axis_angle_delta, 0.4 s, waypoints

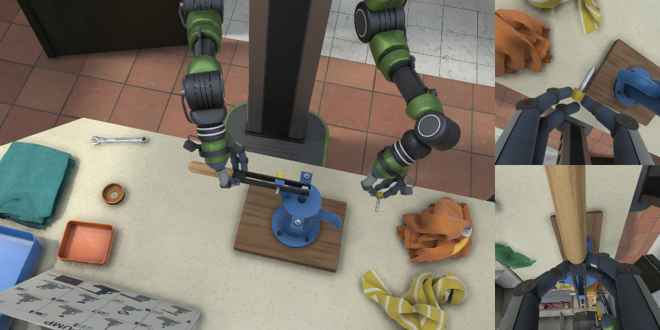R 551 -41 268, 3 37 -93, -100 5 -1, 16, tips 0 -16 144, 12 16 146, -12 17 146. L 489 306 179, 13 -1 -99, 37 -93 6, 5, tips 0 13 145, 12 -15 146, -12 -3 144. Camera 1038 64 1277, -45 -8 -89, -18 98 1

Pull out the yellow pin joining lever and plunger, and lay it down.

right position: 0.0 0.0 0.1; rotation: 0.95 0.00 -0.31 0.1; gripper: 0.1; thumb: 0.0 2.5 -1.2; index: 0.0 -2.2 -1.0; middle: 0.0 -2.2 -1.0
left position: 0.0 1.4 -11.8; rotation: 0.17 0.96 0.22 4.1; gripper: 0.0; thumb: 0.0 -0.5 -0.1; index: 0.0 0.8 -0.3; middle: 0.0 0.0 0.0
